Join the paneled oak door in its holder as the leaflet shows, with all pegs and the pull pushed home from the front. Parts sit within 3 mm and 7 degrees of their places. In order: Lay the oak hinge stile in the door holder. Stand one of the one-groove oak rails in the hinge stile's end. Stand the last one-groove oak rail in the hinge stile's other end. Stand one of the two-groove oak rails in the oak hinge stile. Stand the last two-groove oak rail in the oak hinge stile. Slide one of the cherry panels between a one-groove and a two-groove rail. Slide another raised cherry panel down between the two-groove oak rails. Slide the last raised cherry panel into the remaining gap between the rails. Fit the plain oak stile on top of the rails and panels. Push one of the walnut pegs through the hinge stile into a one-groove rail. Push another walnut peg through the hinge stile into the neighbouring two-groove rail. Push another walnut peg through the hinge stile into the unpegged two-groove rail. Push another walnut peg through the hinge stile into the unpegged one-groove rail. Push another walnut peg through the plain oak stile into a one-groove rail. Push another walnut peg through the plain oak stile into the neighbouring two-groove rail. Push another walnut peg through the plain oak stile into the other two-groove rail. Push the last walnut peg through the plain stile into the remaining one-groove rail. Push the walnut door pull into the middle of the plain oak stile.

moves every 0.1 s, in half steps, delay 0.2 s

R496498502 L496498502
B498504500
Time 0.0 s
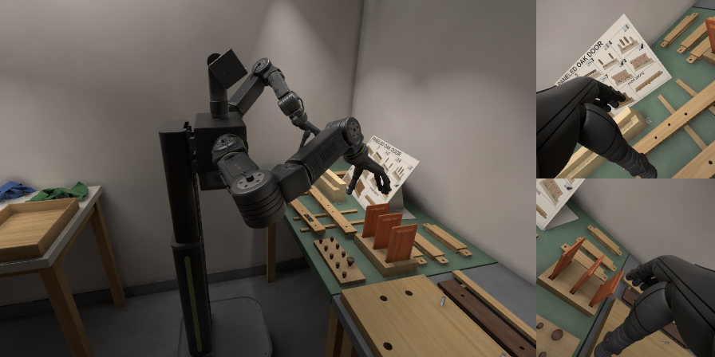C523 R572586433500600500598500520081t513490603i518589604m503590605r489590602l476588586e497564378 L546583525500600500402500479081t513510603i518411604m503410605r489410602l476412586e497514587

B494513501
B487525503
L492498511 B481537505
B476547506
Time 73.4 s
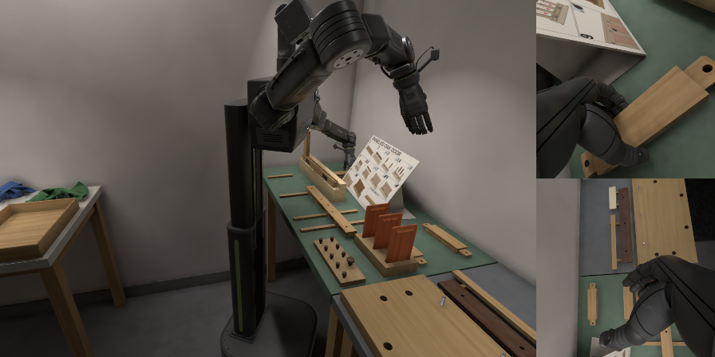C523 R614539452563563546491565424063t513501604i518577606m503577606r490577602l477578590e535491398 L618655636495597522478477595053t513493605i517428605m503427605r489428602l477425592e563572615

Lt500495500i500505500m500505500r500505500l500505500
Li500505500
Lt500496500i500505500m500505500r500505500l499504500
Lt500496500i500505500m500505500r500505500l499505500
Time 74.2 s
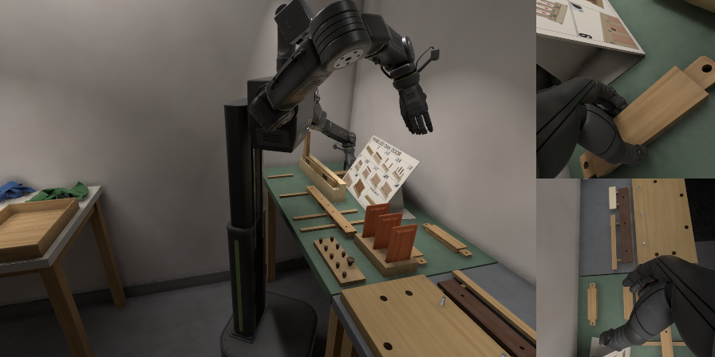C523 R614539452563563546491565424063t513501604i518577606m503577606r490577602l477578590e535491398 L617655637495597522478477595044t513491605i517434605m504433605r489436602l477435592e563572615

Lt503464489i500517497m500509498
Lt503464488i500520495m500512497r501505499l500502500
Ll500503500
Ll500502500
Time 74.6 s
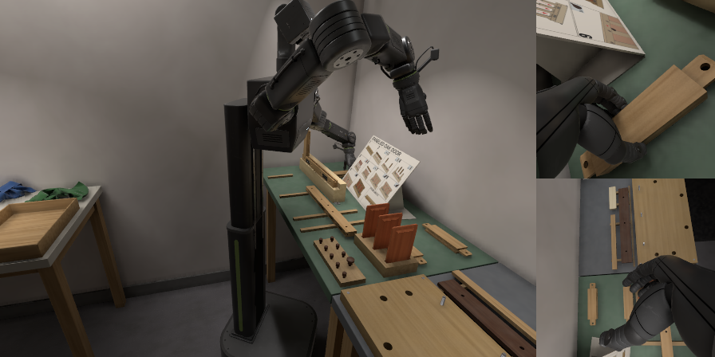C523 R614539452563563546491565424063t513501604i518577606m503577606r490577602l477578590e535491398 L617655637495597522478477595040t513487604i518434605m503434605r490436602l477436592e563572615

Li499519496
hold
Li499515497m501509498r500506499l501502500
hold
L498498499
L498490499
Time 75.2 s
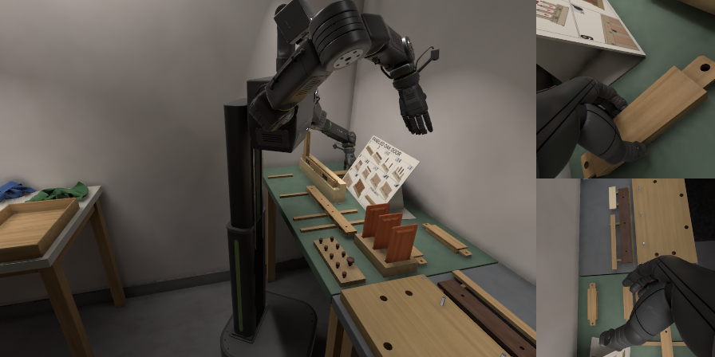C523 R614539452563563546491565424063t513501604i518577606m503577606r490577602l477578590e535491398 L617655636495597522478478595038t513487604i517437604m503436604r490436603l477437592e563572615

L497474500501498498500
L497454500e477462530
L500434500501494498500e474444538
L504418501500486497500
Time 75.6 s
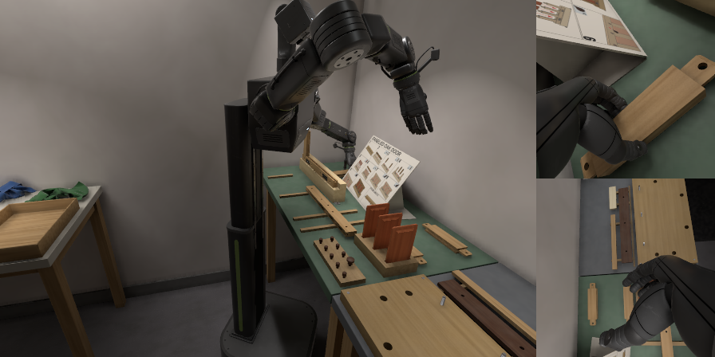C523 R614539452563563546491565424063t513501604i518577606m503577606r490577602l477578590e535491398 L618652637495597522478477595038t514486604i517436605m503435604r489436603l477437592e561570617

L513406502500474497500
L520398503498464496500t500465488i500517496l500501500
L526396502498458496500e471446526
L528396503498456496500e471464519
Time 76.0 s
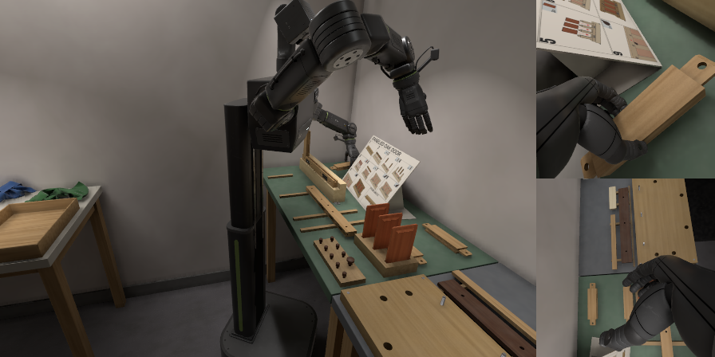C523 R614539452563563546491565424063t513501604i518577606m503577606r490577602l477578590e534491398 L620638638494597522466477591038t514486604i517436605m503435604r489436603l477437592e556558624

L525408503498460496500
L519424504500468497500
L510448503500478497500
L504472501
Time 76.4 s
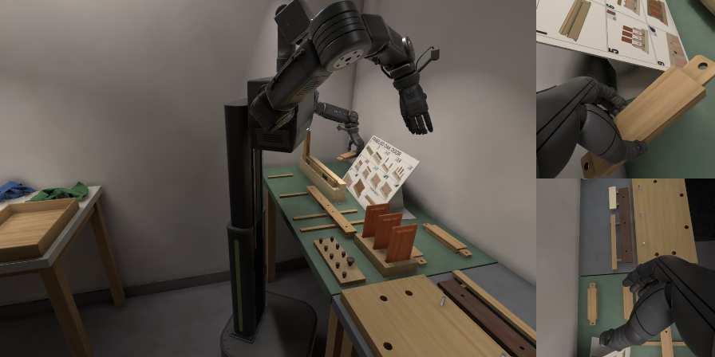C523 R614539452563563546491565424063t513501604i518577606m503577606r490577602l477578590e534491398 L624623638491598519446479581038t514486604i518436605m503435604r489436603l477437592e551553626

Lt499465488m501509499r500506498
hold
hold
B499499500
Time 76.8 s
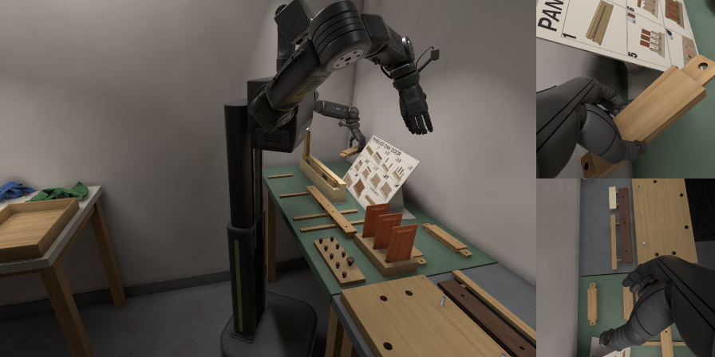C523 R614539452563563546491565424063t513501604i518577606m503577606r490577602l477578590e534491398 L625619638491598519442480579038t514486604i518436605m504435605r489436602l477437592e550553627

B495495501
B487486503
B478476505
B470467507
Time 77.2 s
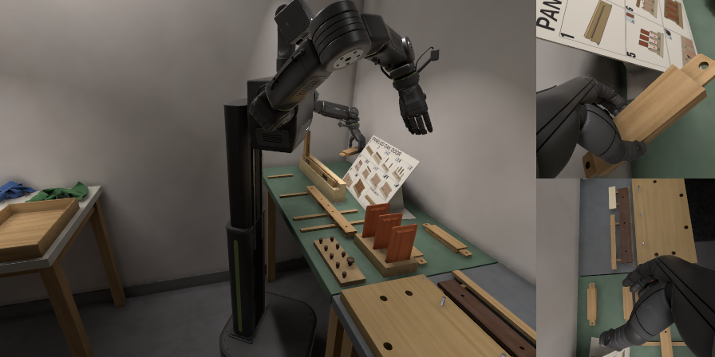C523 R612540451563563546491564424063t513501604i518577606m503577606r490577602l477578590e531491397 L623620638490598519441479578038t513486604i518436605m504435605r489435602l477437592e547553625

B463460508
B459455509
B457453510
B458454510
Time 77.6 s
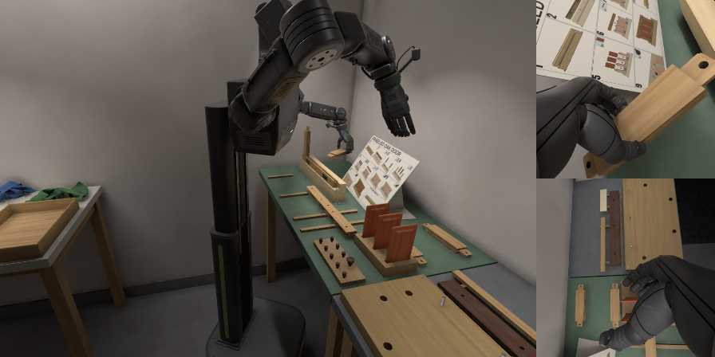C523 R592539443562562548493565424063t513501604i518577606m503577606r490577602l477578590e514491387 L599619630491598519440479577038t513486604i518436605m504435605r489435602l477437592e524553616

B460457509
B466462508
B473470507
B481479505
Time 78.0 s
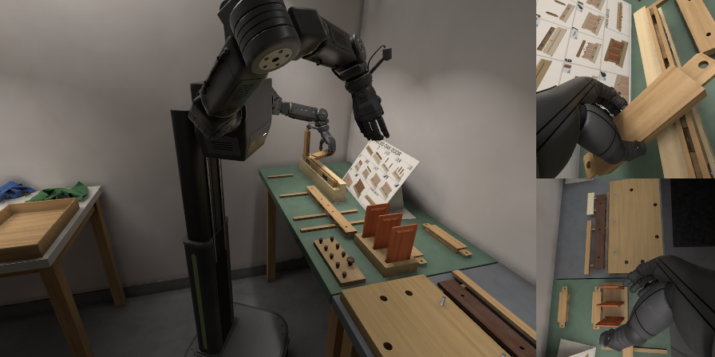C523 R573539434561562549495565424063t513501604i518577606m503577606r490577602l477578590e497491376 L574619620490598518437480575038t513486604i518436605m504435605r489435602l477437592e501552605

B490489502
hold
hold
hold
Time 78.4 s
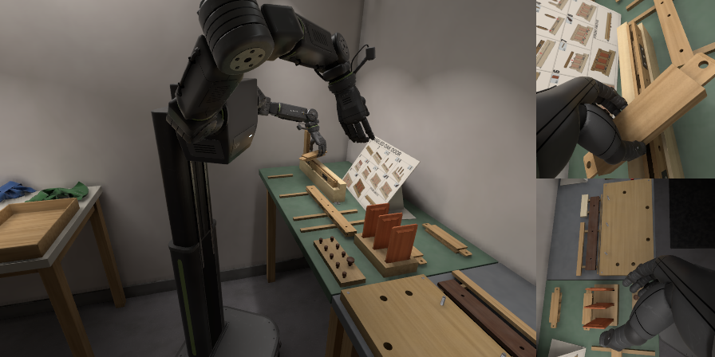C523 R566539430560562550496565424063t513501604i518577606m503577606r490577602l477578590e491491373 L566619617490598518437480575038t513486604i518436605m504435605r489435602l477437592e493553601

hold
hold
hold
hold
